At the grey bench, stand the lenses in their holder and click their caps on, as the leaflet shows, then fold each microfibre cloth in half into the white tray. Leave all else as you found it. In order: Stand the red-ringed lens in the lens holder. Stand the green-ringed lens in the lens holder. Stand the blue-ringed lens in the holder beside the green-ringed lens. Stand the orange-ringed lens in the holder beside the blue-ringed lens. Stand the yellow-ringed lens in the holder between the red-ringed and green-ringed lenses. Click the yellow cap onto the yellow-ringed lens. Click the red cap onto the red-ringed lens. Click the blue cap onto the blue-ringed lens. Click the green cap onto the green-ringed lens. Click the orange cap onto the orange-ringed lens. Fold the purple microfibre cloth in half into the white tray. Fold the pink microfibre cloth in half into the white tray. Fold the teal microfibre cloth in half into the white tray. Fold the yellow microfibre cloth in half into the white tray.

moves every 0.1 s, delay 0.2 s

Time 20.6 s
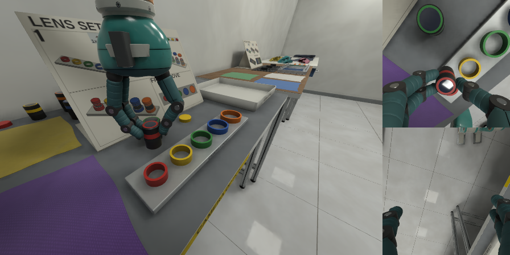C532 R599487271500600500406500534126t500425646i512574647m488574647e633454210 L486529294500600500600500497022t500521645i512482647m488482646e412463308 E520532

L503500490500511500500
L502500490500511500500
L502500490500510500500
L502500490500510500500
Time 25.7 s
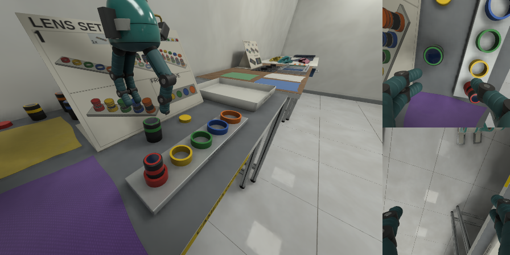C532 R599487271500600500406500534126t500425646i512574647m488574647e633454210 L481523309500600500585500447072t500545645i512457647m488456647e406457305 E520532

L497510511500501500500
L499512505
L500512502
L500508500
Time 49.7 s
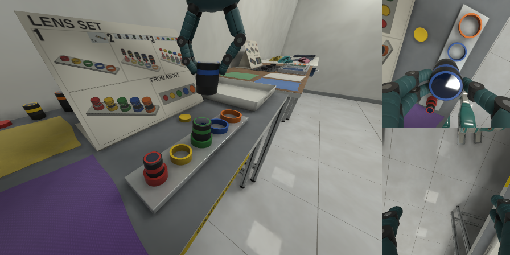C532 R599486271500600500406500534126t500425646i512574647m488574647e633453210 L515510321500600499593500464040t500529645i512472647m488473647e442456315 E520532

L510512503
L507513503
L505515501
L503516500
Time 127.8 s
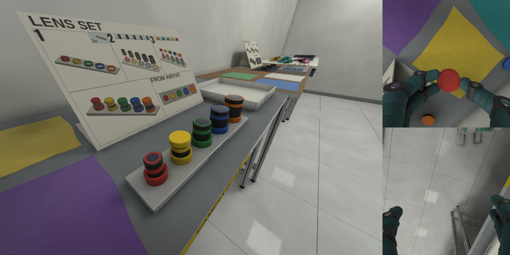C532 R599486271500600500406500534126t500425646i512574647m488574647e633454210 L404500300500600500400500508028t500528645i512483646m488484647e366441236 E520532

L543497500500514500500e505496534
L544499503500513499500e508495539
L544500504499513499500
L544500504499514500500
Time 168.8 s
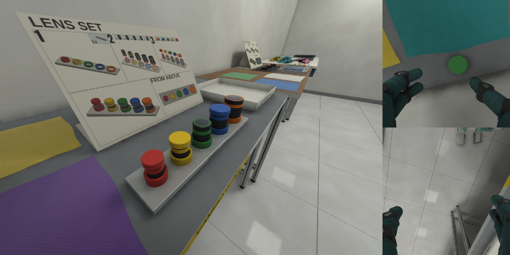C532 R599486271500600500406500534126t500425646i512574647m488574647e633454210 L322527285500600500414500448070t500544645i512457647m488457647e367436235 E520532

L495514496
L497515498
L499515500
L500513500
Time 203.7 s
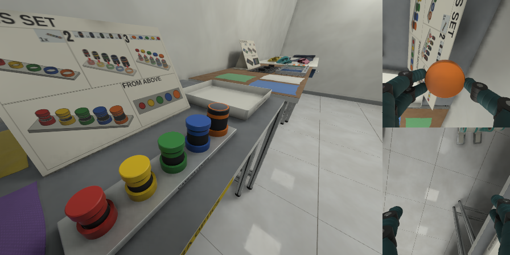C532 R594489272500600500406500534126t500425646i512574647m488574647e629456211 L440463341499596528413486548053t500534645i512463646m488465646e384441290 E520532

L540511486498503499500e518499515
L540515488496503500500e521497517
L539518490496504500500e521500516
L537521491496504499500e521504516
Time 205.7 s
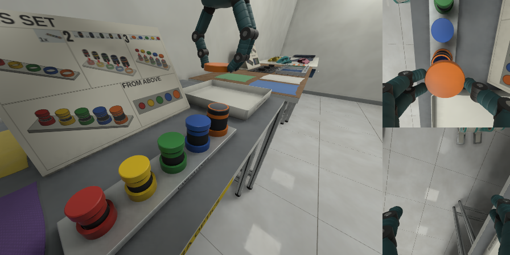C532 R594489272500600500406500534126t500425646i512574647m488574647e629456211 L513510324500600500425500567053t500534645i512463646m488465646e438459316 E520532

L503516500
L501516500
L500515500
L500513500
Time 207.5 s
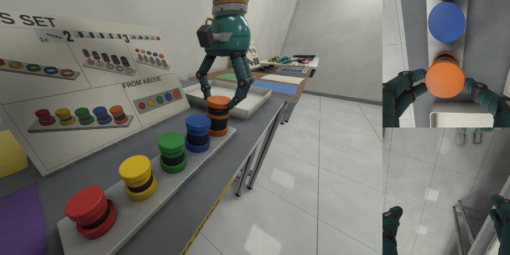C532 R594489272500600500406500534126t500425646i512574647m488574647e629456211 L515528323500600500426500567053t500534645i512463646m488465646e440470316 E520532

L500504500
L500504500
L500504500
hold
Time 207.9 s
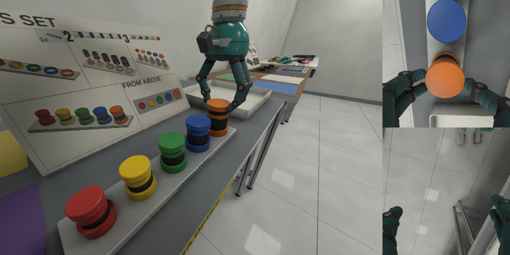C532 R594489272500600500406500534126t500425646i512574647m488574647e629456211 L515530323500600500426500567053t500534645i512463646m488465646e440470316 E520532

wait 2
L500501500t500486497i500511499m500511498
L500502500t500479495i500517498m500517497
L500503500t500478494i500517497m500517496
Lt500477494i500518497m500518496
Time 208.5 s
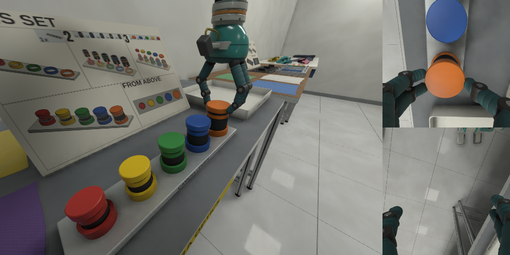C532 R594489272500600500406500534126t500425646i512574647m488574647e629456211 L515531323500600500426500567052t500533645i512464646m488466646e440471316 E520532

L500503500
L500504500
L500505500
L500506500
L500506500
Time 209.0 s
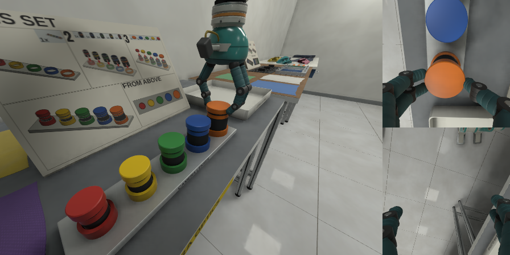C532 R594489272500600500406500534126t500425646i512574647m488574647e629456211 L515531323501600500426500567051t500533645i512464646m488466646e440471316 E520532

L500507500
hold
L499508500
hold
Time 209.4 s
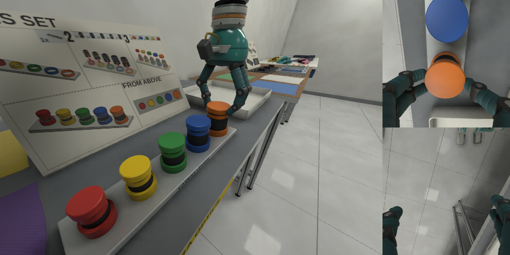C532 R594489272500600500406500534126t500425646i512574647m488574647e629456211 L515532323501600500426500567050t500533645i512464646m488467646e440472316 E520532

hold
L500505500
L500504500
L500502500
L499501500
L500499500
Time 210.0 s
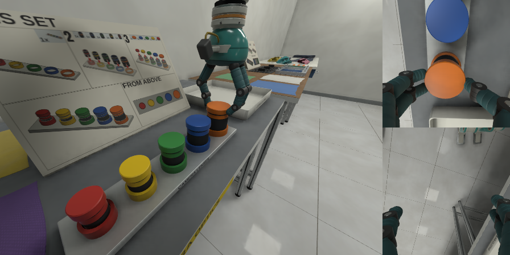C532 R594489272500600500406500534126t500425646i512574647m488574647e629456211 L515532323501600500426500567050t500533645i512464646m488467646e440472316 E520532

L500498500
L500497500
L500496500
L500496500
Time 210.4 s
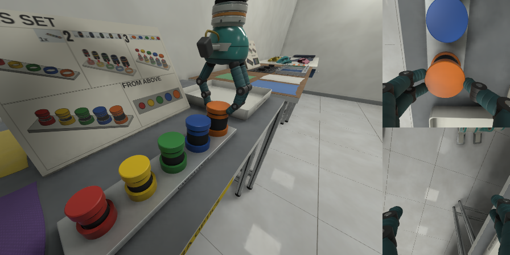C532 R594489272500600500406500534126t500425646i512574647m488574647e629456211 L515531323500600500426500567051t500533645i512464646m488467646e440471316 E520532

hold
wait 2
L500501500
L500502500
L500503500
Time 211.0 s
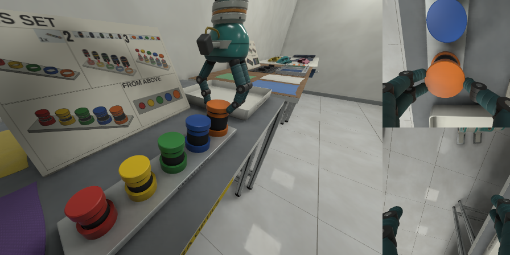C532 R594489272500600500406500534126t500425646i512574647m488574647e629456211 L515530323500600500426500567051t500533645i512464646m488466646e440471316 E520532

L500502500
L500501499
L500501499
hold
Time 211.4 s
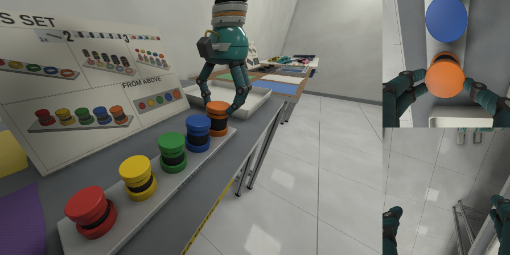C532 R594489272500600500406500534126t500425646i512574647m488574647e629456211 L515531323500600500426500567051t500533645i512464646m488466646e440471316 E520532

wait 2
Lt500483496i500514498m500513498
Lt500494499i500505500m500504500
Lt500501500i500499500m500499500
Lt500502500i500498500m500498500
Lt500503500i500497500m500497500
L500500500t500503500i500496500m500496500
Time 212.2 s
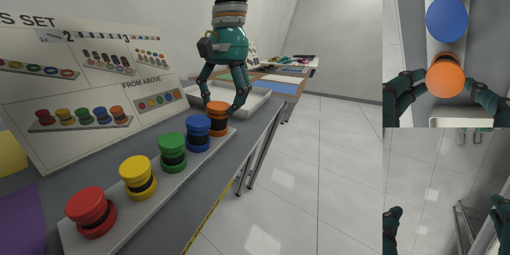C532 R594489272500600500406500534126t500425646i512574647m488574647e629456211 L515531323500600500426500567055t500535645i512463647m488465646e440471316 E520532

Lt500511500i500491500m500491500
Lt500509500i500495500
Li500497500m500495500
hold
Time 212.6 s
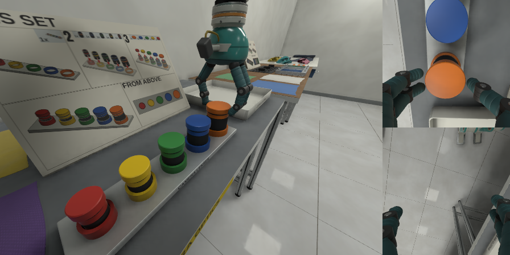C532 R594489272500600500406500534126t500425646i512574647m488574647e629456211 L515531323500600500426500567067t500542646i512457647m488459646e440471316 E520532

hold
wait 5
R497501501500497500500t500508500i500492500m500492500 L500493500
R494503502500494500500t500512500i500488500m500488500e499497503 L500486500
R490504503500491500500t500511500i500489500m500489500e498494504 L500481500e500487501
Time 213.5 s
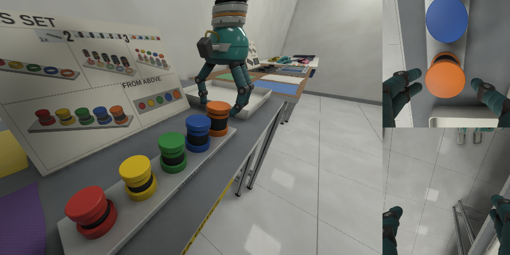C532 R593489272500600500405500532126t500427646i512572647m488572647e629456212 L515530323500600500426500567073t500546645i512456647m488456646e440471316 E520532

R487505503500488500500t500509499i500490499m500490499e498494505 L499480499
R485506504500485500500t500507500i500489500m500489500e497494508 L497480497
R484507505500484500500t500506500i500489500m500489500 L495482495
R483507505500484500500t500506500i500488500m500488500 L495488494499504501500
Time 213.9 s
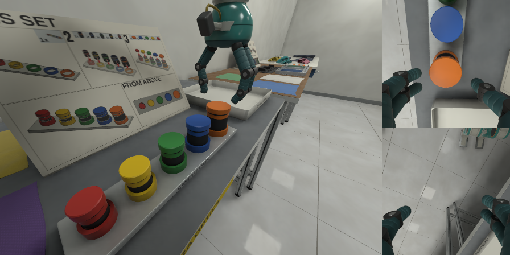C532 R589491274500600500402500518102t500439646i512558647m488558647e628454213 L515523322500600501426500567073t500546645i512456647m488456646e440467316 E520532

R483506505500483500500t500507500i500489500m500489500 L497491495500509500500
R483507505500483500500t500507500i500489500m500489500 L496494495500512500500
R483507505500483500500t500508500i500488500m500488500 L495494495500514500500
R482507504500484500500t500509500i500488500m500488500 L495494494500516500500
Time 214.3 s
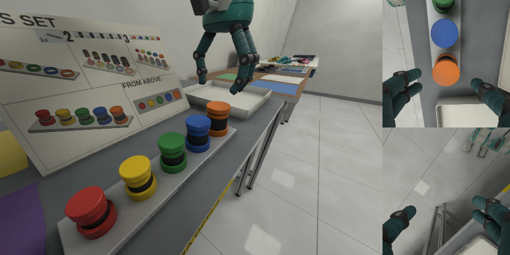C532 R582494276500600500400500493080t500447646i512545647m488545647e627455219 L513518320500600500432500573073t500546645i512456647m488456646e438464316 E520532

R482507504500484500500t500509500i500495500m500495500e496500512 L495495493500516500500
R483507505500483500500t500509500i500495500m500495500e495496512 L494495492500516501500
R483506505500483500500t500510500e495498512 L493495491500516501500
R483507505500484500500t500502499i500496499m500496499 L493495491500516500500
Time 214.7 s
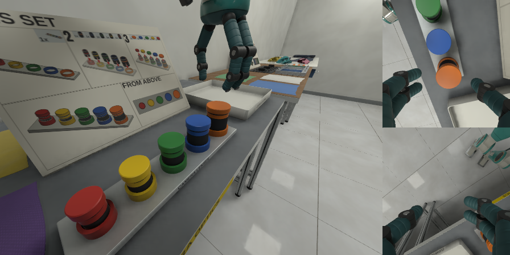C532 R574497278500600500405500468060t500457646i512534647m488534647e624457225 L511515317500600500451500587073t500546645i512456647m488456646e436462316 E520532

R483507505500484500500t500510498i500490498m500490498 L493496491500516500500
R483507505500483501500t500502500i500499500m500499500 L493496491500516500500
R483507505501484501500t500510499i500494499m500494499 L493495491499516500500
R483507505501484500500t500501501i500504501m500504501 L492495491499516500500
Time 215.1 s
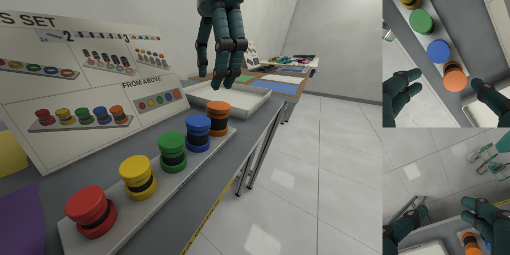C532 R566500280500600499417500445044t500466645i512527646m488527646e622458232 L508513313500600501474500597073t500546645i512456647m488456646e433461316 E520532

R483507505500483500500 L492495491500516500500
R483507505500483500500 L493496491500515500500
R483507505500484500500 L493496491500515501500
R483507505500484500500 L493495491500516501500
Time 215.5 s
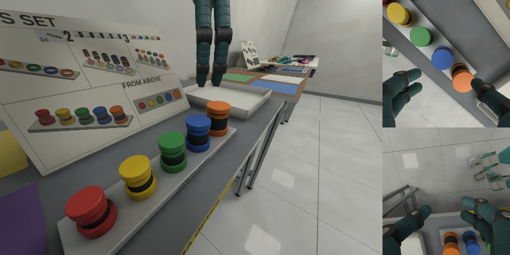C532 R559503282500600500433500425043t500469646i512529647m488529647e618461238 L504511309500600500499500600073t500546645i512456647m488456646e430460315 E520532

R483507505500484500500 L493495491500516500500
R485506504501485500500 L494496492500514500500
R487505503501487500500 L495497493500512500500
R490504503500491500500 L496498495500509500500
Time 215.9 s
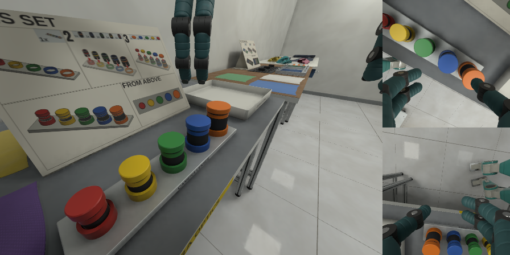C532 R551506285500600500456500410045t500468646i512530647m488530647e613464246 L501508305500600500525500597073t500546645i512456647m488456646e427459315 E520532

R493502502500494500500 L497499497500506500500
R497501501 L498499499
R499501500500499500500
hold
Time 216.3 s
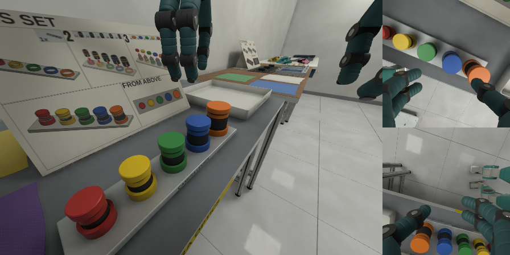C532 R547507286500600500465500406045t500468646i512530647m488530647e611465248 L500508303500600500534500594073t500546645i512456647m488456646e426459315 E520532

R500500500
hold
B499500504
B497500512
L500500499 B496499521
B494499530
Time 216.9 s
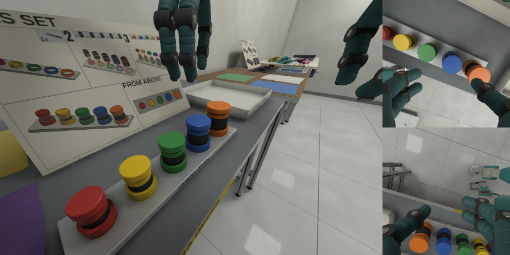C532 R547508286500600500466500406045t500468646i512530647m488530647e610465249 L499508303500600500534500594073t500546645i512456647m488456646e426459314 E520532

B493498538
B491498545
B490498552
B489497558
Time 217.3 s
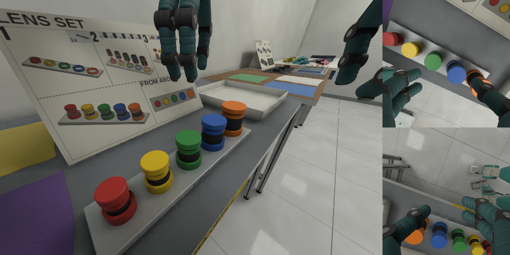C532 R550502289500600500467500406045t500468646i512530647m488530647e613460253 L502502306500600500533500594073t500546645i512456647m488456646e428454317 E520532

B487497564
B486497569
B486497574
B485496577
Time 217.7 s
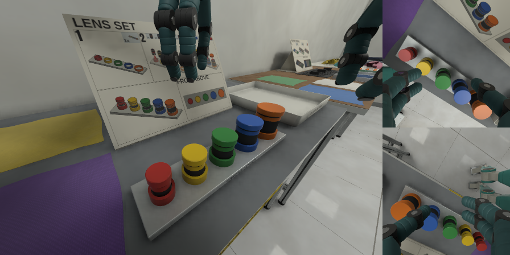C532 R546506289500600500467500405045t500468646i512530647m488530647e610464253 L498506306500600500532500595073t500546645i512456647m488456646e425458316 E520532

B485496579
B485496580
B484496580
B484496580
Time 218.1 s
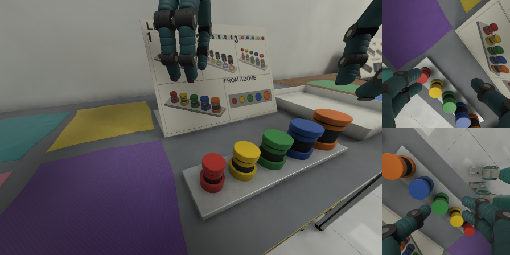C532 R545508289500600500468500405045t500468646i512530647m488530647e609466254 L496508305500600500532500595073t500546645i512456647m488456646e423460315 E520532

B485496579
B485496577
B486496573
B487497569
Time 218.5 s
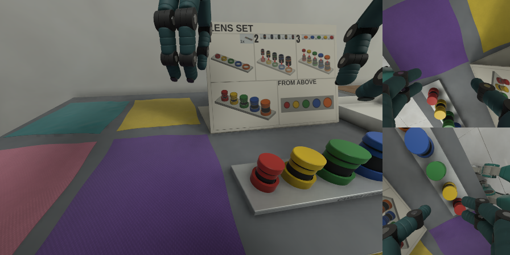C533 R539508294500600500472500404045t500468646i512530647m488530647e603466264 L491508308500600500528500596073t500546645i512456647m488456646e413460312 E520532

B487497564
B488497559
B490498553
B492498545
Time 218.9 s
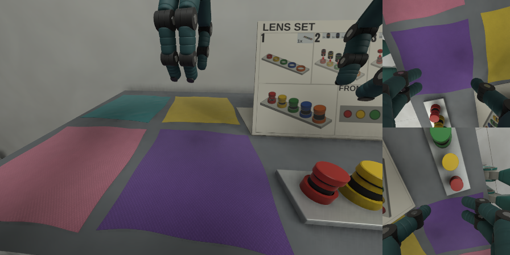C531 R544507288500600500471500404045t500468646i512530647m488530647e608464257 L496507303500600500529500596073t500546645i512456647m488456646e419458309 E520532

B493498538
B494499530
B495500522
B497500513
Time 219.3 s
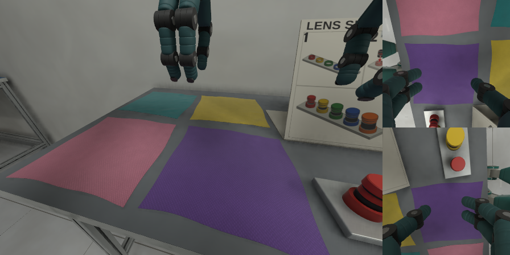C532 R544505288500600500467500405045t500468646i512530647m488530647e607463253 L496505305500600500532500595073t500546645i512456647m488456646e421457314 E520532

hold
hold
hold
hold
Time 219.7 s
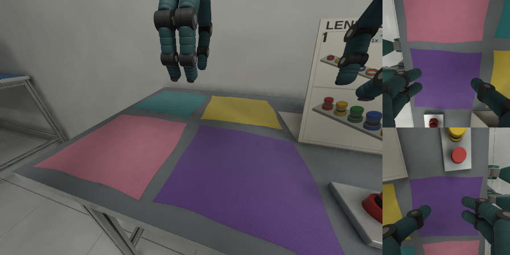C532 R551509290500600500465500406045t500468646i512530647m488530647e614467253 L503509308500600500535500594073t500546645i512456647m488456646e430461320 E520532

R500501500 L500501500t500499500i500501500m500501500
R500506500 L500507500t500491500i500509500m500509500
R501513500 L500514499t500488500i500512500m500512500
R501521499 L500522499t500488500i500511500m500511500
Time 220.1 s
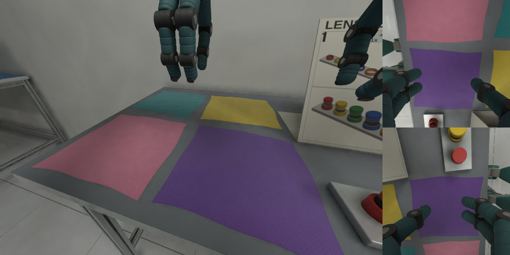C532 R551510290500600500465500406045t500468646i512530647m488530647e614467252 L503510308500600500535500594073t500546645i512456647m488456646e430461320 E520532

R501528499 L500528499t500493499i500505499m500505499
R501533500 L500533499t500498500i500503500m500502500
R501535500500499500500 L500536499t500493498i500506499m500506499
R501532500 L501534499t500485497i500512498m500512498
